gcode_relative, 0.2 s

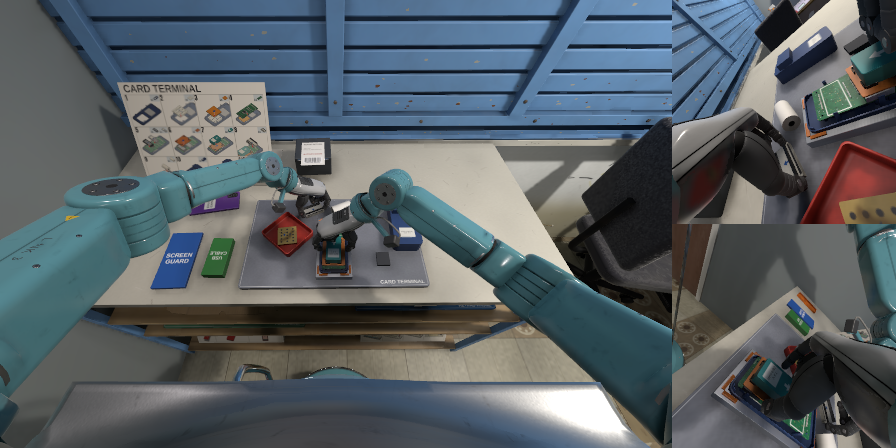R 426 6 70, 0 2 -100, 0 100 2, 36, tips 15 12 124, 15 82 125, 6 43 73. L 581 63 27, 1 -1 -100, -44 90 -1, 35, tips 15 -11 124, 15 -78 125, 7 -43 68. Base. Head 0 54. Camera 120 0 598, 58 0 -81, 0 -100 0

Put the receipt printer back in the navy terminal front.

T1 G91 G1 X2.3 Y-5.0 Z13.5 A0.0 B0.0 C0.0 S35.6
T2 G91 G1 X0.0 Y0.0 Z1.1 A0.0 B0.0 C0.0 S20.1
T2 M100 (middle) 0.1 0.0 -1.9
